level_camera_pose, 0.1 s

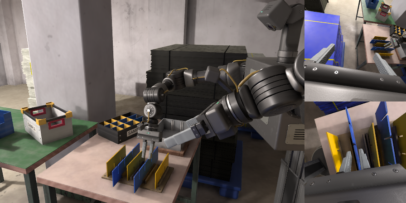R -22 568 981, -14 92 -36, -93 0 37, 21. L 69 225 496, -72 56 40, 50 1 87, 110. Camera 681, 0 30 96, 100 0 0
R494642495486592464407500537021 L517556374428556540550501587110

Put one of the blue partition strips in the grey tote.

R495650495486592464407500537021
